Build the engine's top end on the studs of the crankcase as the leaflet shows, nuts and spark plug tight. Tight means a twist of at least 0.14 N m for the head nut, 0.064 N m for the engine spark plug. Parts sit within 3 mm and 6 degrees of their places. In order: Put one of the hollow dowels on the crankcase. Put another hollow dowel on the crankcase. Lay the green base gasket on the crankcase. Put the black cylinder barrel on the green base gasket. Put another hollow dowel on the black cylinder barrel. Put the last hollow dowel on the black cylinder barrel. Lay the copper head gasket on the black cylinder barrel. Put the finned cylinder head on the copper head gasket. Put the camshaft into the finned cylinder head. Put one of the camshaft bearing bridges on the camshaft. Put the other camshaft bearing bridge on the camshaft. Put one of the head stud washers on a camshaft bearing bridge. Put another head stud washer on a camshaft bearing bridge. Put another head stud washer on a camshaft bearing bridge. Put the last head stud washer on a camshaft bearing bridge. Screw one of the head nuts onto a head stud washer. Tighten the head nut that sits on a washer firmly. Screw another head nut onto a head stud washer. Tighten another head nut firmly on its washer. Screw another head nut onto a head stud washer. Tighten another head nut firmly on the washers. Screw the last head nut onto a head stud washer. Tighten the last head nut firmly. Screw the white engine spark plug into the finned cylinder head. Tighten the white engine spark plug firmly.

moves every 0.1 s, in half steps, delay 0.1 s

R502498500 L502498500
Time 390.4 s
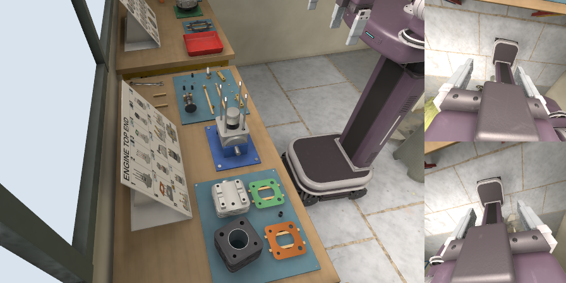C548 R591607524501600501485499599094e640506544 L595597440499600500485500599094e654504454

R502494500 L502494500
R502482500e500482500 L502482500e500482500
R502470500e498470500 L502470500e498468500
R502470500e496468499 L502470502e498468500
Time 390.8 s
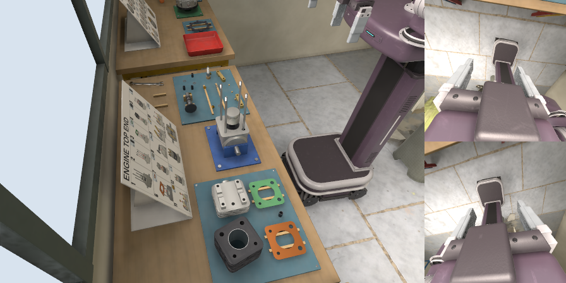C548 R591604524501600501485499599094e640504544 L595594440499600500485500599094e654503454

R502484500e498482500 L502484502e500484500
hold
hold
hold
hold
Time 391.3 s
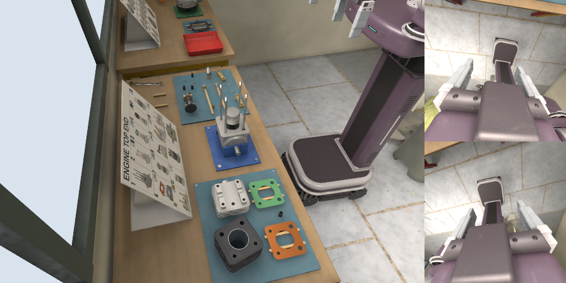C548 R591601524501600501485499599094e640500544 L595591441499600500485500599094e654499454

L502498500 B501501500
R502498502 B506504501
R500498500 B514509502
B522515503
B531521503
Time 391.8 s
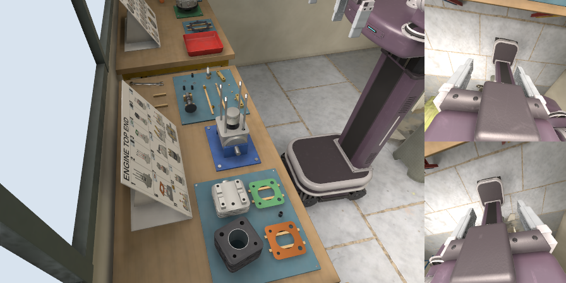C548 R589601522500600500485500599094e637500542 L594591439499600500485500599094e651499451

B538526504
B544530505
B549533506
B553536507
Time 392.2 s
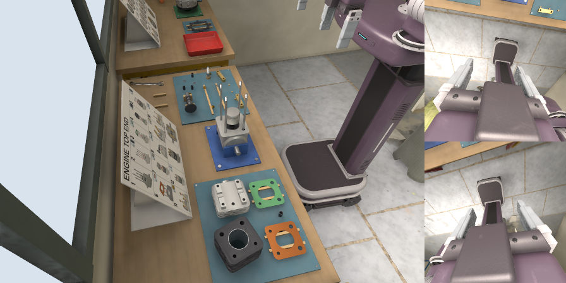C548 R574601508501600501484500599094e623500528 L580591424499600500484500599094e638499438

B555537507
B556538507
B555537507
B553536506
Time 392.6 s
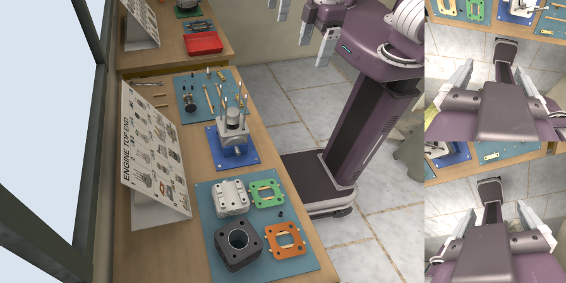C548 R553601486501600501482499598094e601500508 L560591403499600500482500598094e618499418

B549534506
B545531505
B539526505
B532521504
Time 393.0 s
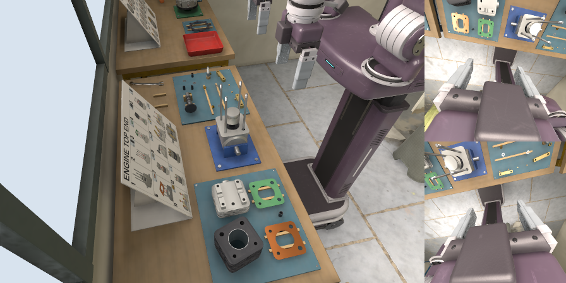C548 R534601465501600501480499598094e582500489 L543591382499600500480500598094e601499399

B524516503
B516511502
hold
hold
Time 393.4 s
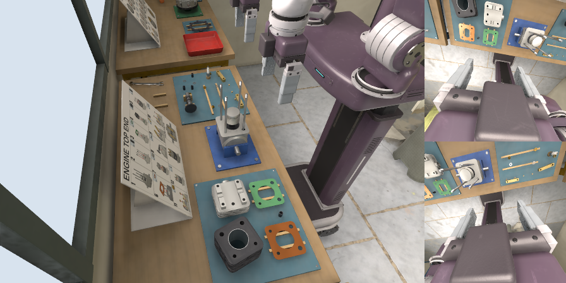C548 R524601455501600501479499598094e573500479 L534591372499600500479500598094e592499389

hold
hold
hold
hold
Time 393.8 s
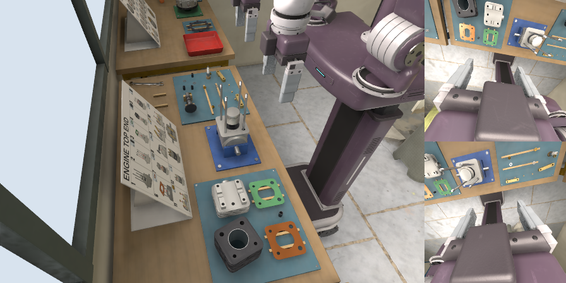C548 R525601456501600501479499598094e572500478 L535591373499600500479500598094e592499389

hold
hold
hold
R498506508500502500500 L504508499500502500500
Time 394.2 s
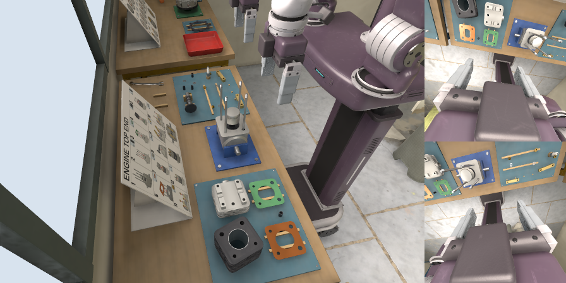C548 R524601455501600501479499598094e572500478 L534591372499600500479500598094e592499389

R491516512500506500460 L506524493500504500460
R480532521500508500460 L508548486500506500460
R470548533500510500460 L512568480500508500460
R461562543500510500500 L515586475500508500463
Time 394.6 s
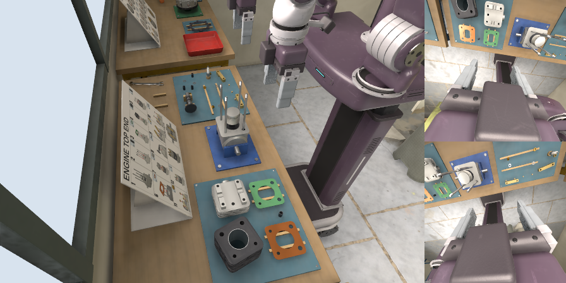C548 R522605458501600501483500598094e568501478 L535597371499600500482500598061e589500388

R453570549501510502500 L518598472498508499500
R452572553501510502500 L518602472498508501500
R452574553501510502460 L520602472499508502500
R454574554501510502470 L521600470499508502500
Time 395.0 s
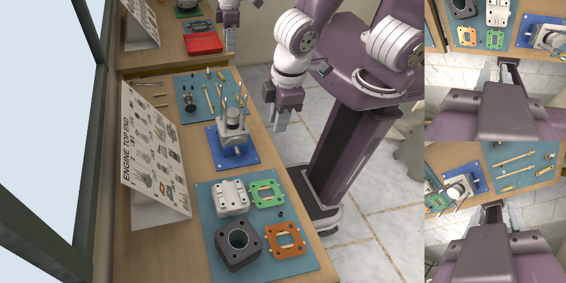C548 R513620467502600500490500600054e553507477 L538618365500600500488500599024e577505381

R455574552501508502500 L521600470498508501500
R455574552501508504500 L521602470498508501500
R454574554501510504500 L521602470
R452574553501510502500 L519602470499498502500
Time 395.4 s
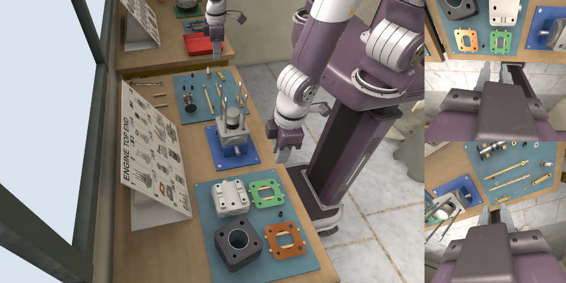C548 R502636478502600500497500600024e536519481 L542640358500600500494500600024e563518370

R452574553501510502500 L519602470498490501500
R452576553501510502500 L521602470498486501500e457592438
R455574552501510502500 L520600472499486502500e464594441
R455574552501510502500 L518592474499488502500
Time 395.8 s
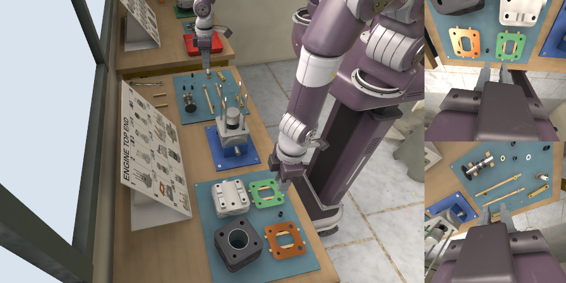C548 R492653490502600499505500600024e523534488 L546663351500600500488500599024e553537356

R454574554501510502500 L515578477498490501500
R452572553501510502500 L511552484498496501500
R454572554501508502500 L508532492
R458564547501508502500 L503514497
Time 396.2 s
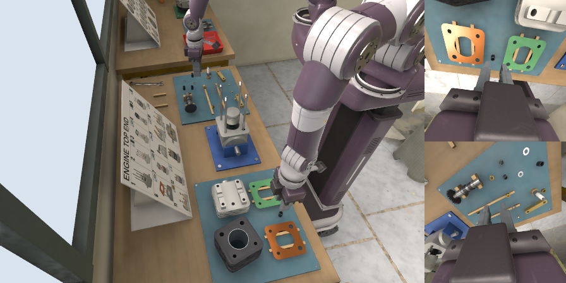C548 R482669500502600500512500599024e514551496 L549680346500600500482500598024e551553347

R465554538501510502500
R476538527501510502500
R487522517501508502500
R494508509
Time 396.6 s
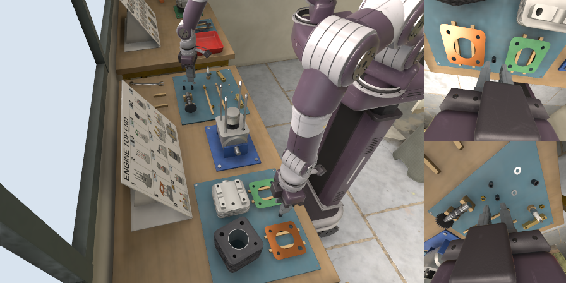C548 R474682509502600500519500598024e511566501 L549682346500600500482500598024e551555347

hold
R500498500499500502500
hold
hold
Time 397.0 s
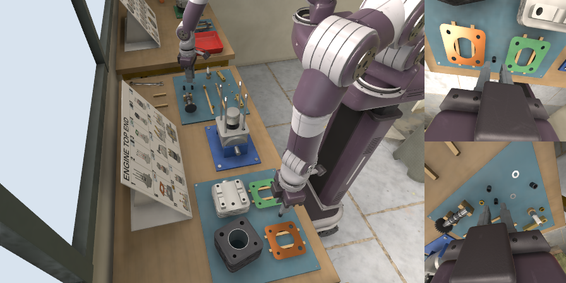C548 R473683510501600500521500598024e510568501 L549682346500600500482500598024e551555347

hold
hold
R502496501
L502498499
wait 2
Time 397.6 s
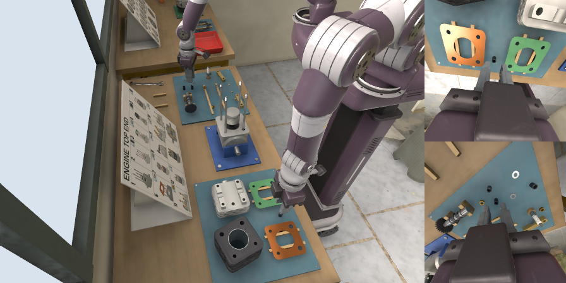C548 R473683510501600500521500598024e510567501 L549682346500600500482500598024e551555347

L502498501
hold
R502502501
R502510501
R504520501
R503532503
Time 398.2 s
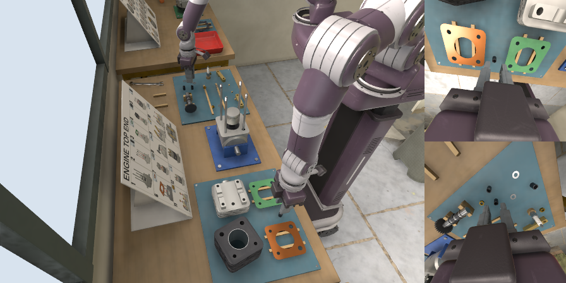C548 R473684510501600500521500598024e510568501 L549682346500600500482500598024e551555347

R503538503
R502536501
R502526501
R504516501
